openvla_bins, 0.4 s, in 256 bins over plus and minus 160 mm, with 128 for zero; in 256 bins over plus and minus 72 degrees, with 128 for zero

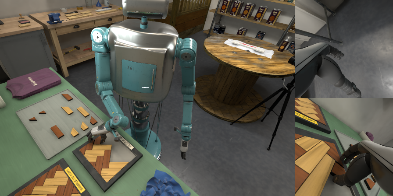R -301 252 963, -29 72 63, -96 -20 -21, 46, tips 15 16 124, 24 77 126, 6 76 125. L 283 399 1249, 25 51 82, 22 -85 47, 96, tips 15 12 123, 21 -106 124, 4 -106 125. Base. Camera 1680, 7 -75 -66

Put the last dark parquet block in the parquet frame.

126 129 127 128 128 128 119 128 129 128 128 128 128 128 128 128 128 128 128 128 128 128 255 128 128 128 128 128 128 128 128 128 128 128 128
